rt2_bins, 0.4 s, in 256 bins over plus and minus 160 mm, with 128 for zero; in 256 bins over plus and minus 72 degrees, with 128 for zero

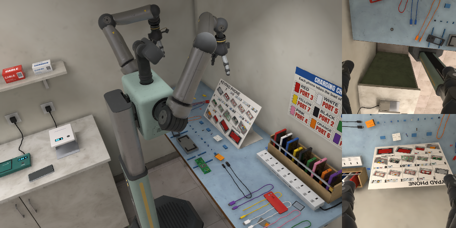R 486 8 1359, 0 0 -100, 0 100 0, 126, tips 0 -76 145, 23 103 129, 0 74 147, -23 103 129. L 311 471 1344, 0 -1 -100, 4 -100 1, 126, tips 0 76 145, 23 -103 129, 0 -74 147, -23 -103 129. Base. Camera -286 -1141 2066, 29 75 -59, 90 -43 -10

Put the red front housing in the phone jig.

0 128 128 128 128 128 128 0 128 128 128 128 128 128 128 128 128 128 128 128 118 160 107 124 124 153 0 128 128 128 128 128 128 128 128 128 128 128 128 128 128 128
